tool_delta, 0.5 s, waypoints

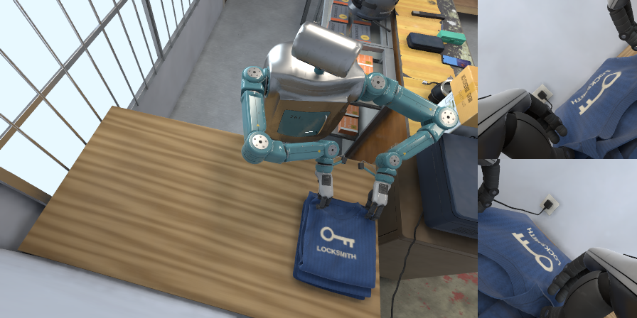R 367 949 339, -2 96 -27, -8 -27 -96, 17, tips 15 31 124, 21 63 125, 4 63 125. L 553 950 295, -13 88 -45, 24 47 85, 17, tips 15 -31 124, 21 -62 126, 4 -62 126. Base. Camera 1045, 4 87 49, 100 -4 0

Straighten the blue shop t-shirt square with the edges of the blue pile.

R501496505504499500491t500504500i500495500m500496500 L500505501495500500488t500494500i500507500m500507500 B500500500
